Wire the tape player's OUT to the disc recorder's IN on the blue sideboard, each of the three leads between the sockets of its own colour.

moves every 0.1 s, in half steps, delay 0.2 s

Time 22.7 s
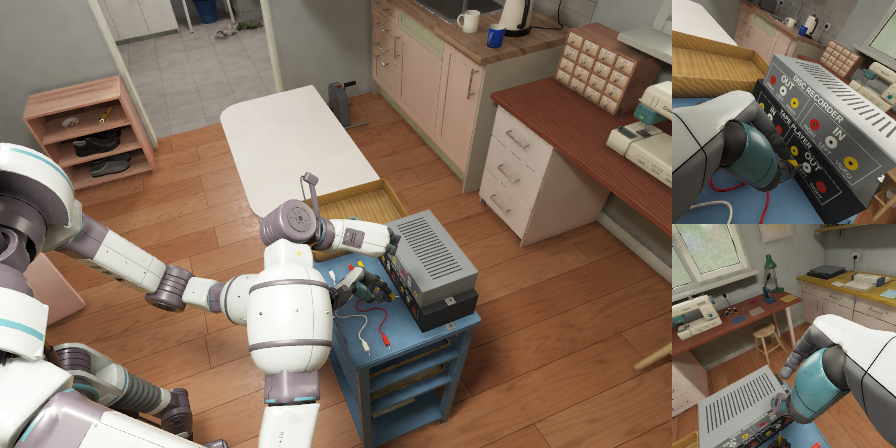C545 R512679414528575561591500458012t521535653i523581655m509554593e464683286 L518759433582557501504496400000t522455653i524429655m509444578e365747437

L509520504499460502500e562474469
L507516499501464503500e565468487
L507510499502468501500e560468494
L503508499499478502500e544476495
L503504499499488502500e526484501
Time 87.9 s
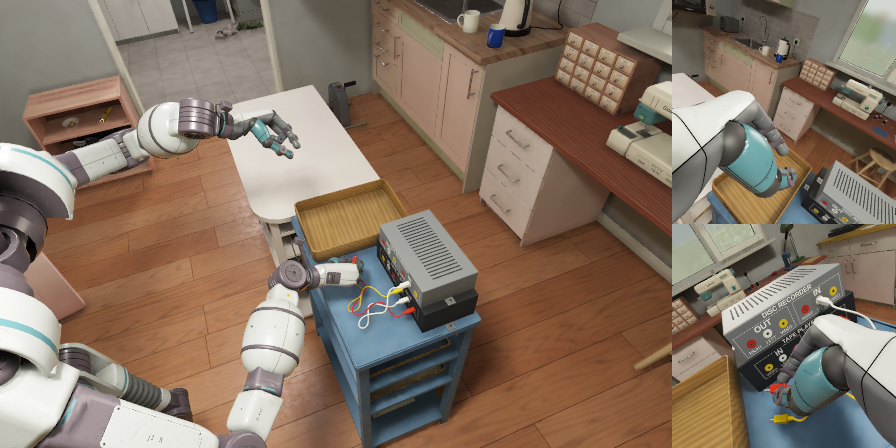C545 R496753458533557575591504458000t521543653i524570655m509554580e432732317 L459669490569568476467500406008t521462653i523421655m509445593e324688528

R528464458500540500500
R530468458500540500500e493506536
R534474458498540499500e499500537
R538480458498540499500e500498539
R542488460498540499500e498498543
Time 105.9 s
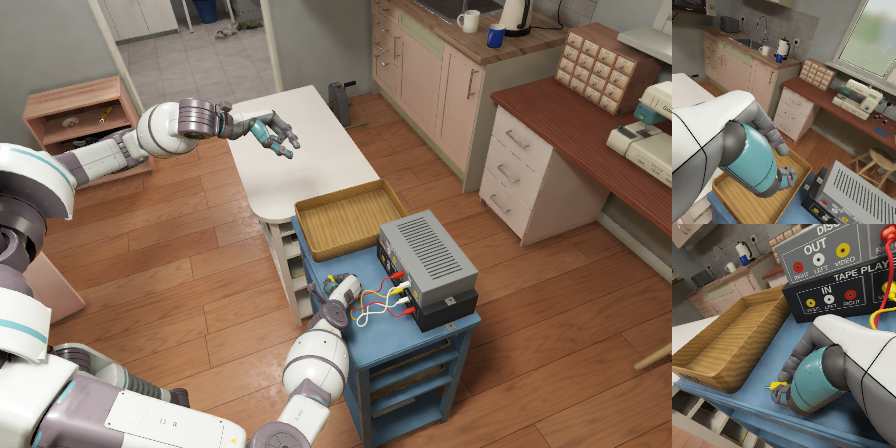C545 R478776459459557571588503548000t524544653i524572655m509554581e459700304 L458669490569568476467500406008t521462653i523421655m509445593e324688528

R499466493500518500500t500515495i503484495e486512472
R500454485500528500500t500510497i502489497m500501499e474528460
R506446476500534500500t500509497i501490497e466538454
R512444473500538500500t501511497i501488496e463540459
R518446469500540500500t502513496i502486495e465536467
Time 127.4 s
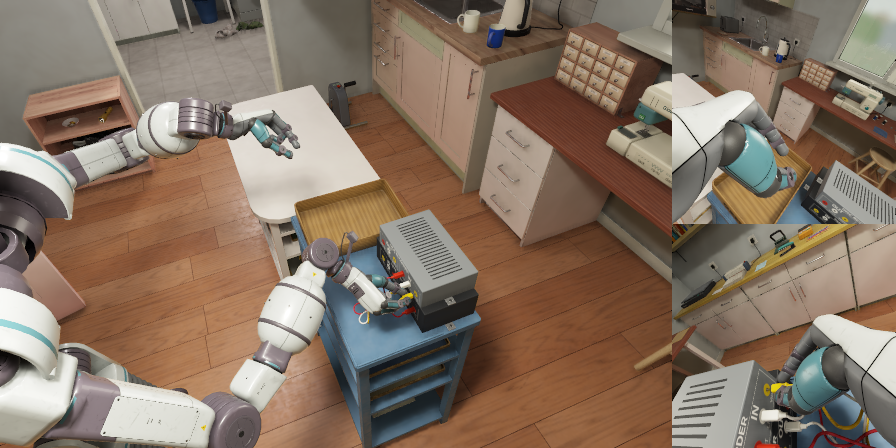C545 R528746421578555529522519404000t518545653i525572655m509556579e425735336 L458669490569568476467500406008t521462653i523421655m509445593e323688528

R505502502501502498500t505518494i503482493
R505504502501502494500t505519494i503482493
R505506504501504494500
R506504505502506496500t506519494
R506502505502504496500
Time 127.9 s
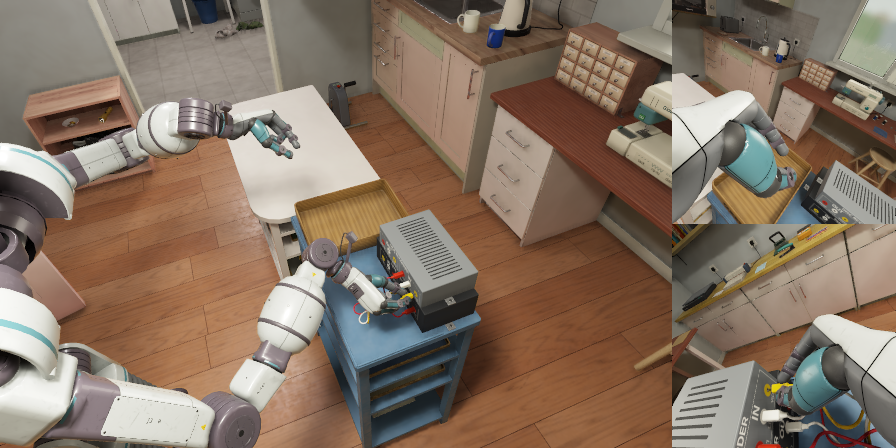C545 R528746421580553528521519404000t518545653i524571655m509556579e425735336 L458669490569568476467500406008t521462653i523421655m509445593e324688528

R508504501502500495500
R507506499502494495500
R510502498500492500500
R509500500498496504500
R507498503498502504500
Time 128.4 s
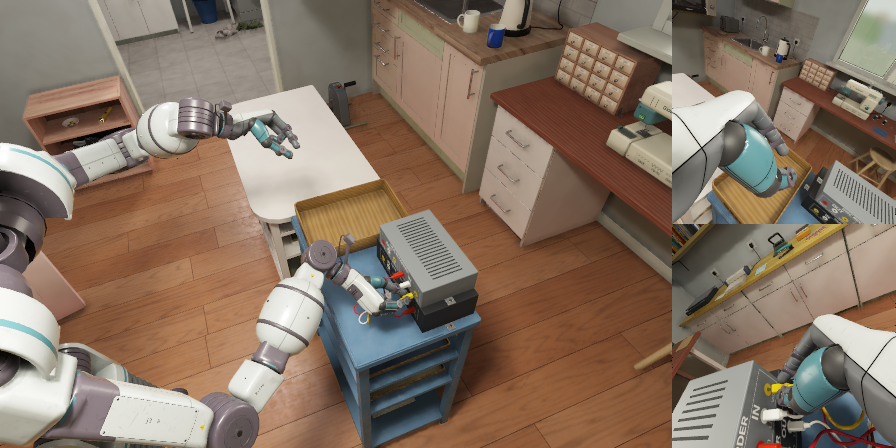C545 R528746421582550529522520405000t517545653i524570655m509556579e424736336 L458669490569568476467500406008t521462653i523421655m509445593e324688528

hold
R505502504
hold
hold
hold
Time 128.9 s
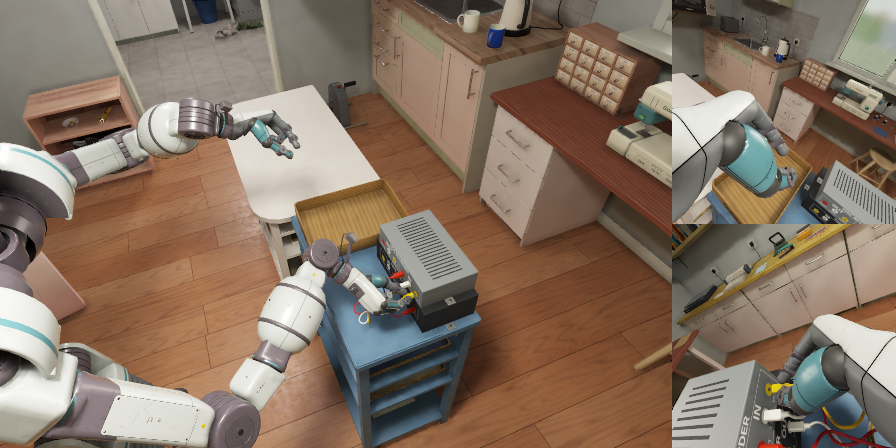C545 R528746422581552528521520404000t517545653i524570655m509556579e425735337 L458670490569568476467500406008t521462653i523421655m509445593e324688528

R505502502501502498500
R507504503502504496500t508518494i503484494
R509502504501502498500
Ri502485495
R510502502499498502500
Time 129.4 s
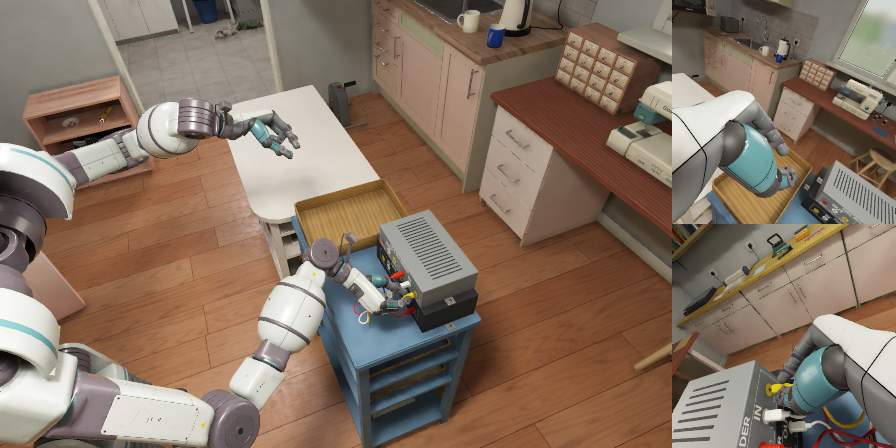C545 R529746422582550527520520404000t517545653i525570655m509556579e425735338 L458669490569568476467500406008t521462653i523421655m509445593e324688528

Re510494498
R508502501500500500500
hold
Rt506512496i502488496
R506502501t502504499i501496499
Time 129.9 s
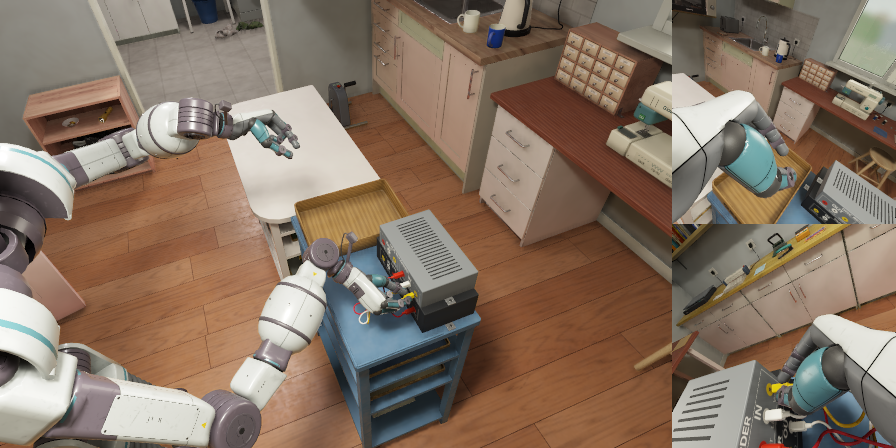C545 R529746422581551528520520404000t517545653i524571655m509556579e425735337 L458669490569568476467500406008t521462653i523421655m509445593e324688528

R503502499t500499500i500501500
hold
hold
R502502501t501500500i500501500
R502502501499498497500t501497500i500503500
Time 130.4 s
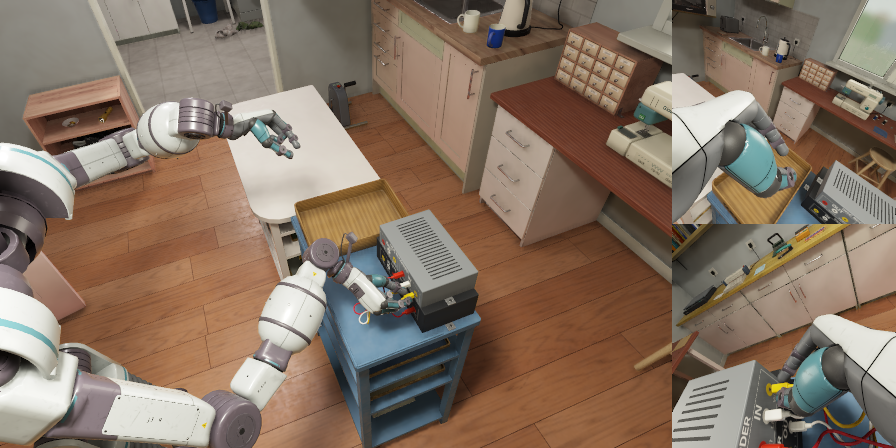C545 R529746422581551528520520404001t517543653i524573655m509556579e425735337 L458670490569568476467500406008t521462653i523421655m509445593e324688528

R501504498495494491500t502495500i499505500m500499503
R497506497494488484500t503496500i499505500m500498505
R490510493492484479500t503498500i499502500m499499509
R483514490490484478500m499500508
R484514491490484478500i500499500
R493508497492484479500t501500500m500500503
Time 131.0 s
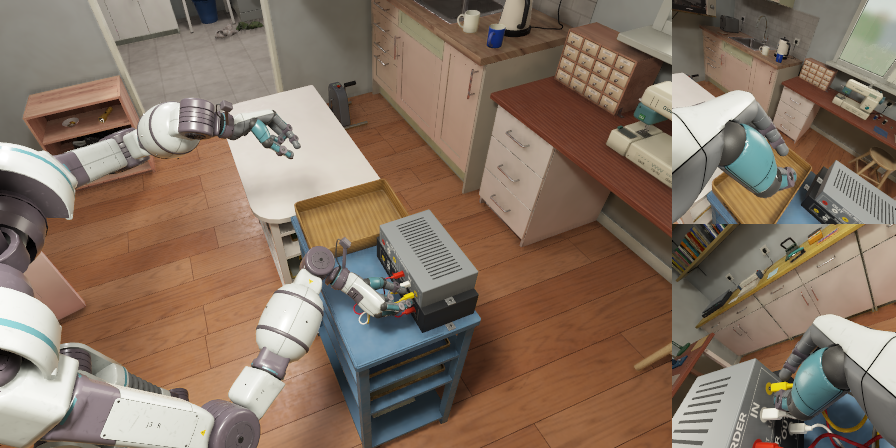C545 R528747421584544532529513405006t520539653i523578655m509554584e425736331 L459670490569568476467500406008t521462653i523421655m509445593e324688528

R498504499495490487500m500500503
hold
Rm500500502
hold
Rt500501500i501497500
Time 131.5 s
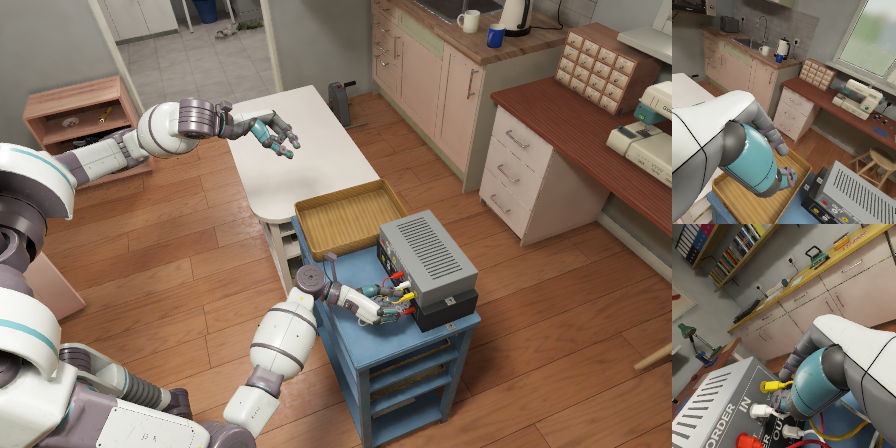C545 R526749420586535538539503408006t522539653i523577655m508554592e424737323 L459670490569568476467500406008t521462653i523421655m509445593e324688528

Rt500504500i501494500
R498500499i501494500
Rt499504500i500494500
Rt500504500i500500499
Rt500504500
Rt500502499i501494498
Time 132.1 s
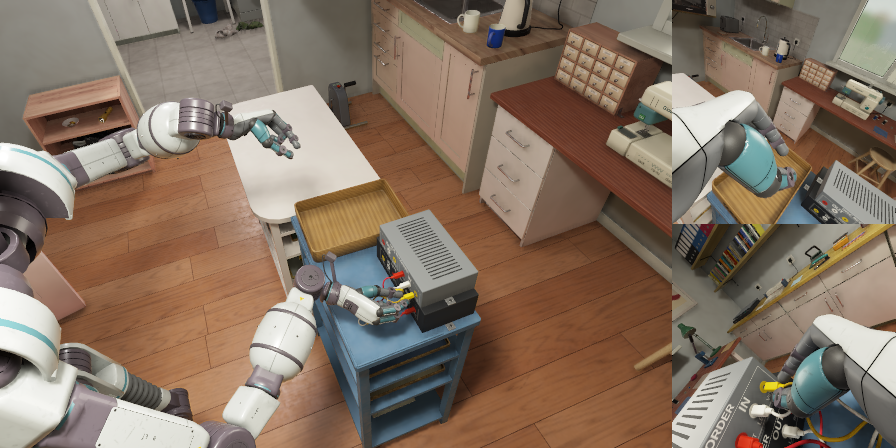C545 R526749420586535538539503408000t522542653i524572656m508554593e423738323 L459670490569568476467500406008t521462653i523421655m509445593e324688528

Rt500505498i501490498m500500498
Rm500499496
R502498501
R504496502m500500496e508496497
R505496502m500500496e510494498
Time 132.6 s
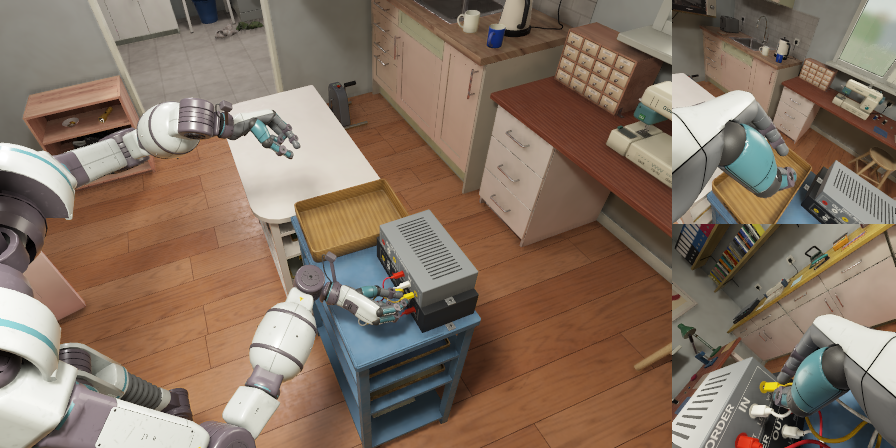C545 R526749420586535538539503408000t522544653i524570655m508554591e423738323 L459670490569568476467500406008t521462653i523421655m509445593e324688528

R507498503i501493498m500500496
Rt501506498i501492498m500500496
Rt501508498i501491497
Ri502490497m500501498
Rt502510497i502489496m500501498
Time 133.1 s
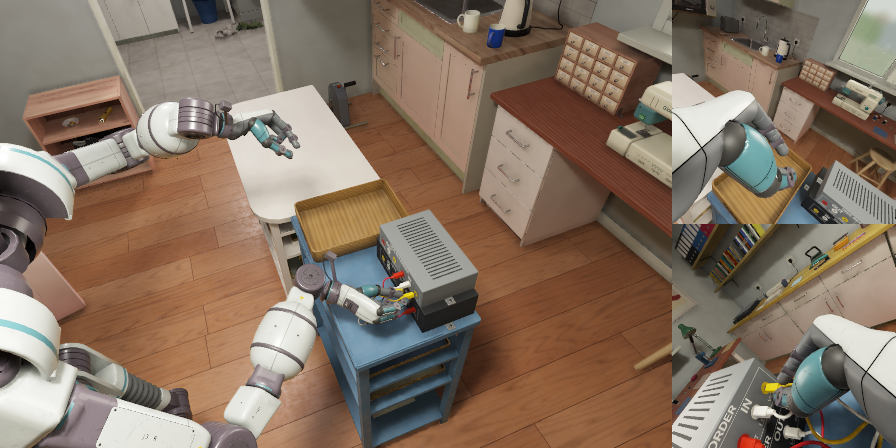C545 R526748420586535538539503408000t521543653i524569655m508554584e425737323 L458669490569568476467500406008t521462653i523421655m509445593e324688528

Rt502511497i502489496
R506500501500496500500t502512497i502488496
R508500501499494502500i502487496m500500499
R510500502t502513496i502486495m500501498
R512500503499498502500
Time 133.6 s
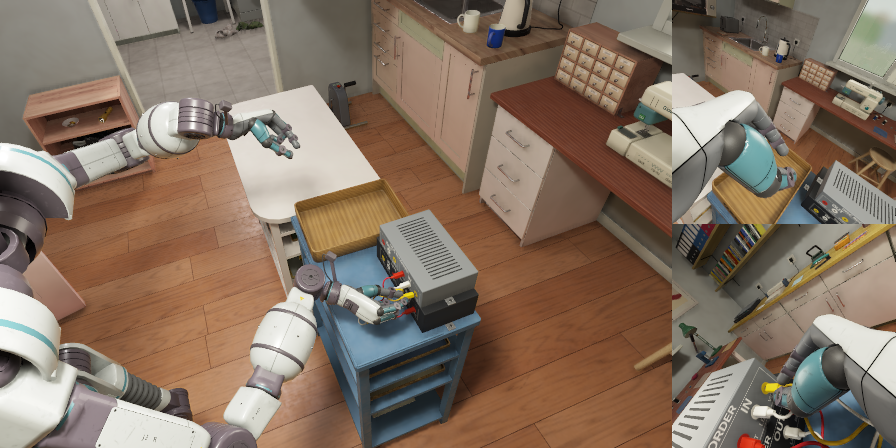C545 R526748420585535539540503409000t521543653i525568655m508555581e425737322 L458669490569568476467500406008t521462653i523421655m509445593e324688528

R513500506t502514496i502485495
R515500507499500502500
R516500507
R518500508501500503500
R521500507500500504500
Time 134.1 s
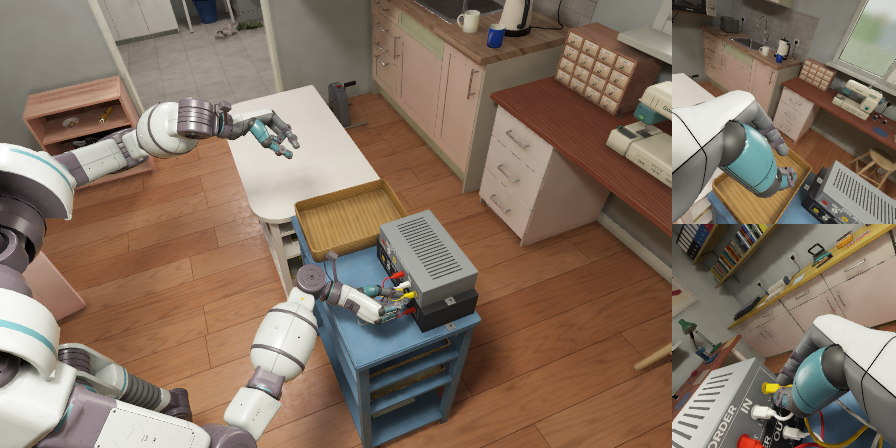C545 R527748420584537539541503409000t520543653i525568655m508556580e425737322 L458669490569568476467500406008t521462653i523421655m509445593e324688528

R523500508
R525500509499500502500
R526500511
hold
R525502509
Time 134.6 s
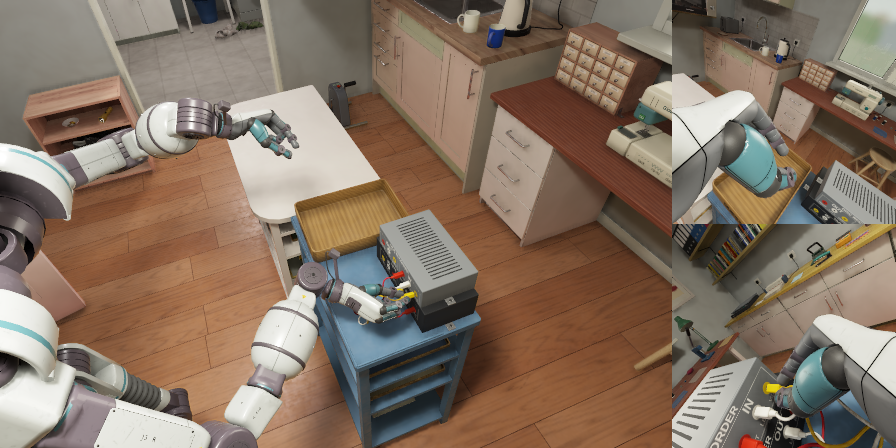C545 R527747420583539539541504409000t518543653i525567655m508556580e425736323 L458669490569568476467500406008t521462653i523421655m509445593e324688528

hold
hold
R524506504501494498500
R524506500502488495500
R525506503502488495500
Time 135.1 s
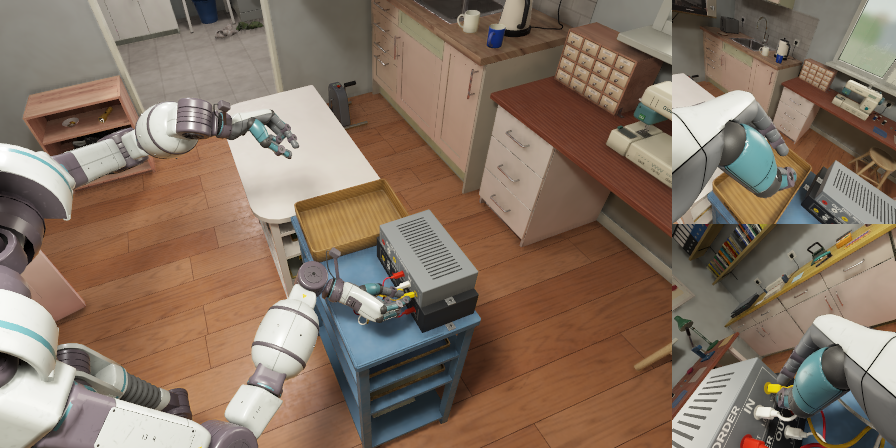C545 R527747420583539540542504409000t516543653i525567655m508556580e426736322 L458669490569568476467500406008t521462653i523421655m509445593e324688528

hold
R519504506
hold
hold
hold
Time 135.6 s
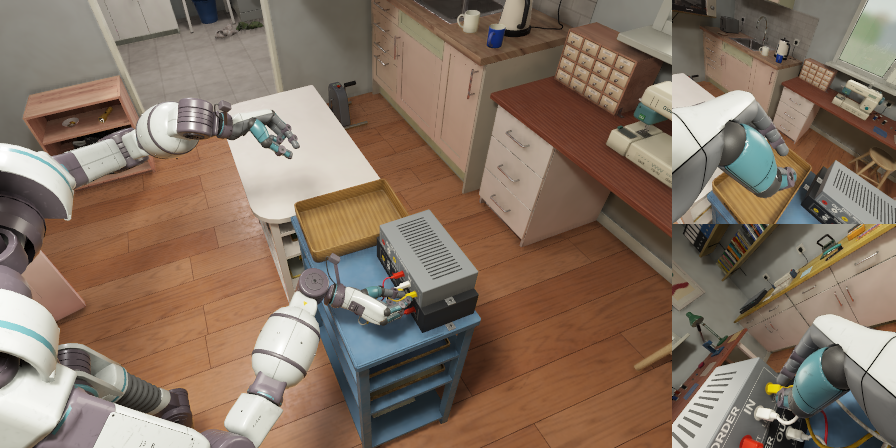C545 R528747420581537545547504412000t517543653i525567655m508556580e426736318 L458669490569568476467500406008t521462653i523421655m509445593e324688528

R509504504t506515496m500500499
R502504501t505510498i501492497m500499502e503498497
R502504501t504501499i500503499m500500507
Rt504495500i499511500m500497511
R502500501t504494500i499511500m500499506
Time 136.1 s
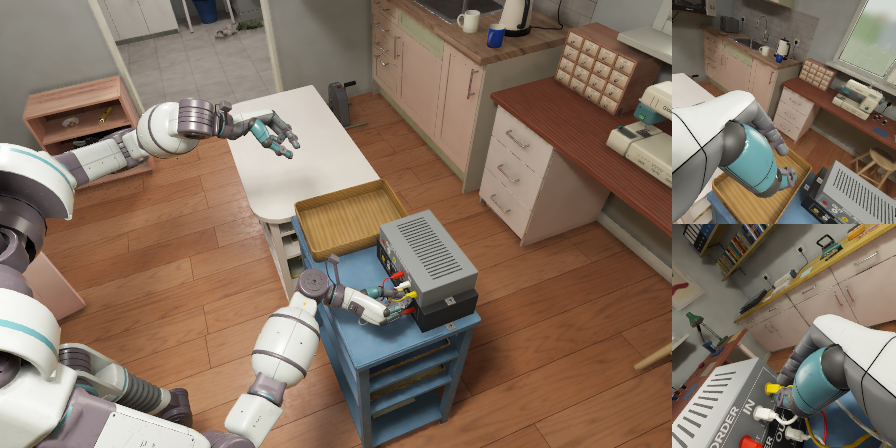C545 R528748420582537545547504412000t518543653i525568655m508555582e426736317 L459670490569568476467500406008t521462653i523421655m509445593e324688528

R500494500t503494501i498510500m500500503
R496482498t502496501i499503500m500500503
R492476494t500499500m500500503
R485468480500494500500t500501500m500500503
R479464464500484500500e503492429
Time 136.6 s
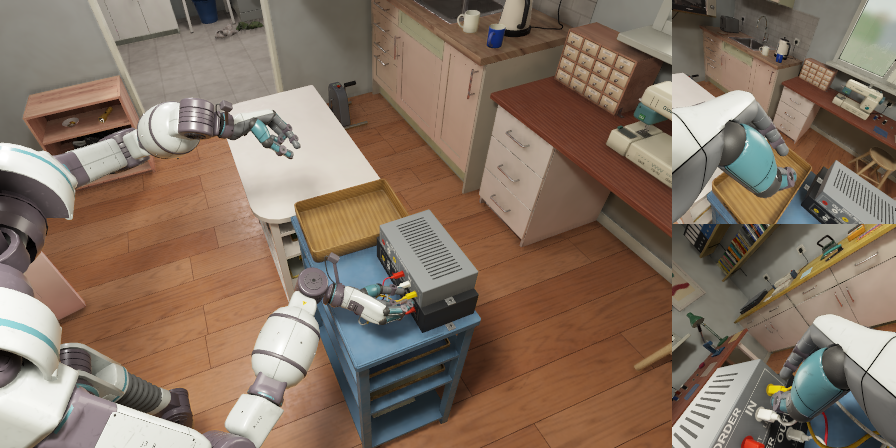C545 R527745420581537545547504412011t522536653i523580655m509554591e426736317 L459670490569568476467500406008t521462653i523421655m509445593e324688528

R473456444500476500500e503484390
R467452431500470500500e501474367
R462450417500466500500e494464348
R459448411500466500500e489450338
R457448406500466500500e487434334
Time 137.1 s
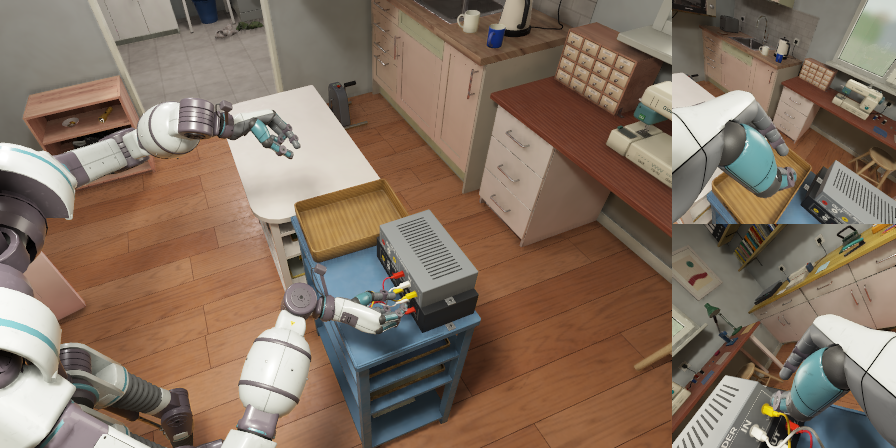C545 R520735408572537559562504421009t522537653i523579655m509554593e426733297 L459670490569568475467500406008t521462653i523421655m509445593e323688528

R458454409501466498500e483420337
R465462421501466498500e484412355
R474472440500466500500
R485480460500472500500
R492488474500478500500
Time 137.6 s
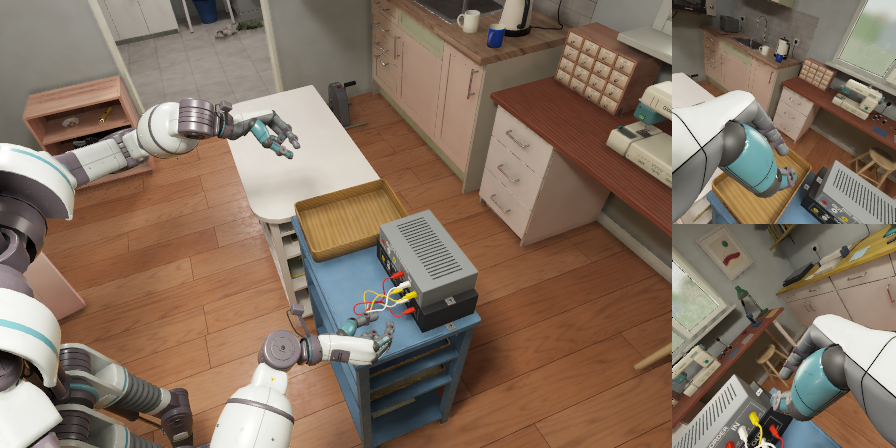C545 R509724386552537577582503443009t522537653i523579655m509554593e423716256 L458669490569568475467500406008t521462653i523421655m509445593e323688528

R498494486500486500500
hold
hold
hold
R500500500
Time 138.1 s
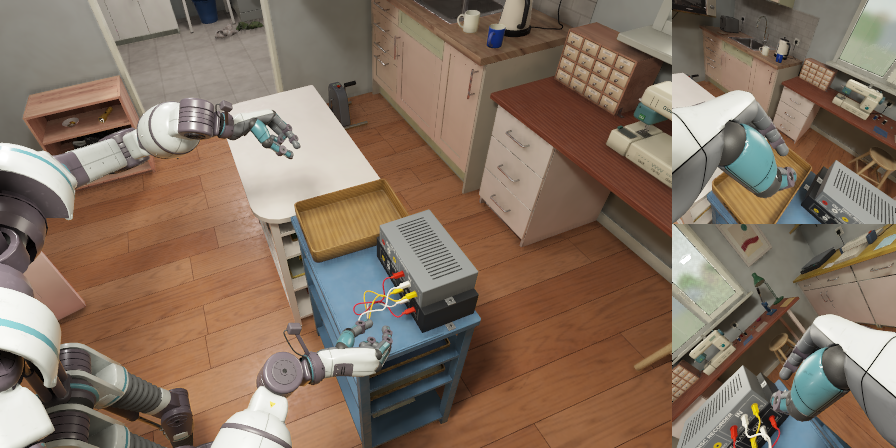C545 R507721382541537583589503455009t522537653i523579655m509554593e421704243 L459670490569568476467500406008t521462653i523421655m509445593e324688528

hold
hold
hold
hold
hold
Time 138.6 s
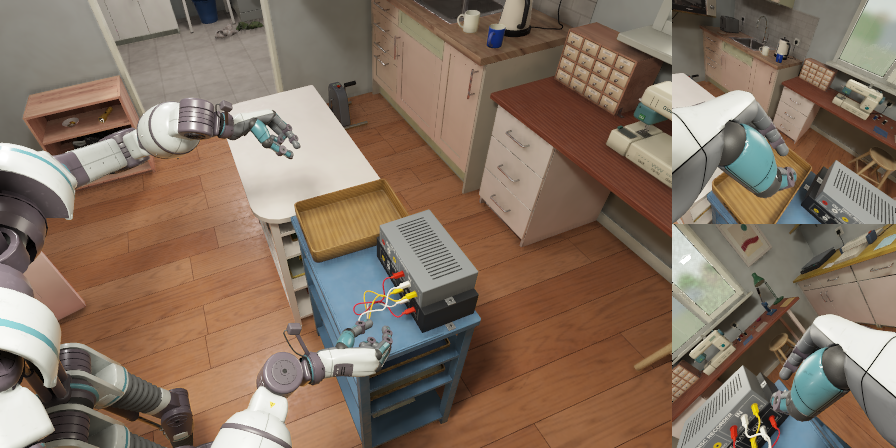C545 R507721382541537583589503454009t522537653i523579655m509554593e421704243 L459670490569568476467500406008t521462653i523421655m509445593e324688528

hold
hold
hold
hold
hold
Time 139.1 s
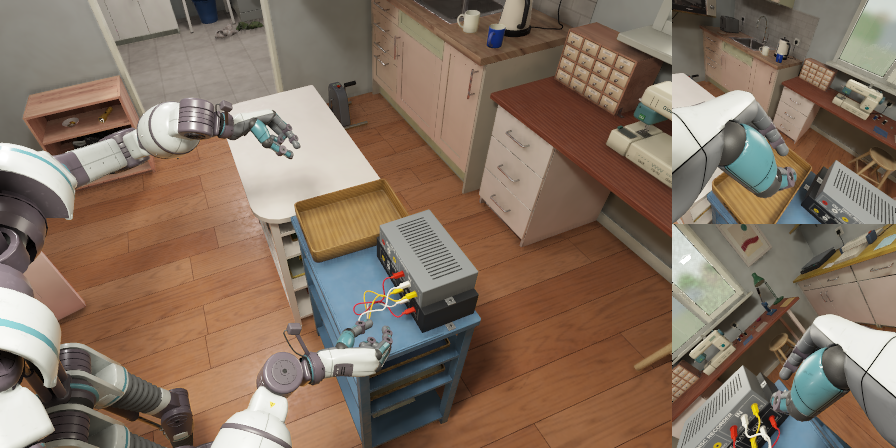C545 R507721382541537583589503454009t522537653i523579655m509554593e421704243 L459670490569568476467500406008t521462653i523421655m509445593e324688528

done
